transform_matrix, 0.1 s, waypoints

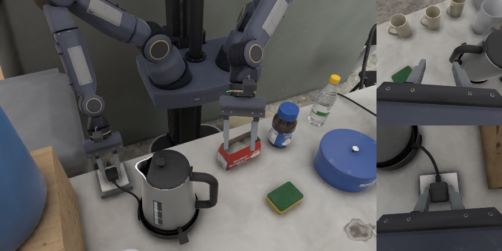R 368 -450 47, 55 -1 -84, 0 -100 1, 35. L 553 -129 251, 60 -29 -74, -49 -87 -5, 54. Camera 951 -431 839, -63 26 -73, 37 93 1
right matrix: 0.837 -0.001 0.548 0.368 0.002 -1.000 -0.005 -0.450 0.548 0.005 -0.837 0.047; gripper: 0.035
left matrix: 0.629 -0.491 0.603 0.553 -0.396 -0.870 -0.295 -0.129 0.669 -0.053 -0.741 0.251; gripper: 0.054

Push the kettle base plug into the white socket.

right matrix: 0.840 -0.008 0.542 0.369 -0.005 -1.000 -0.006 -0.451 0.542 0.002 -0.840 0.049; gripper: 0.000
left matrix: 0.630 -0.491 0.602 0.555 -0.397 -0.870 -0.294 -0.131 0.668 -0.054 -0.742 0.251
